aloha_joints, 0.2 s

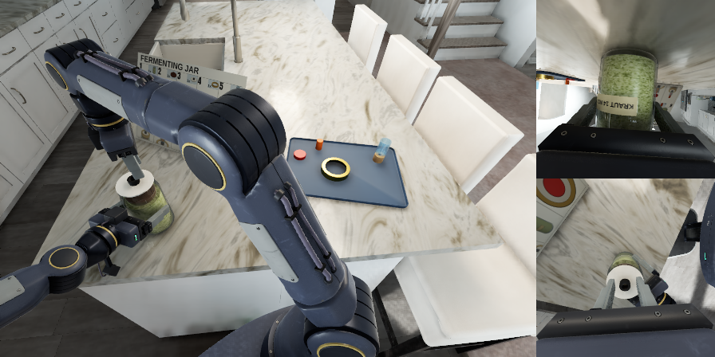R joints -43 45 -28 56 1 90 -62, 529 -20 217, 0 0 -100, -99 12 0, 37. L joints 37 55 56 116 -3 -13 -68, 535 2 81, 58 -74 -34, 79 62 0, 94. Torso joints 522. Base. Head -34 48. Camera 39 -43 619, 55 -37 -75, -56 -83 0
[0.642, 0.954, 0.975, 2.026, -0.058, -0.219, -1.189, 0.85, -0.751, 0.780, -0.495, 0.976, 0.017, 1.573, -1.086, 0.34, 0.522, 0.000, 0.000, 0.000, -0.592, 0.839]

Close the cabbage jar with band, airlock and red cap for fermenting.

[0.641, 0.950, 0.974, 2.027, -0.055, -0.220, -1.188, 0.77, -0.727, 0.660, -0.511, 1.085, -0.028, 1.564, -1.150, 0.67, 0.522, 0.000, 0.000, 0.001, -0.589, 0.839]
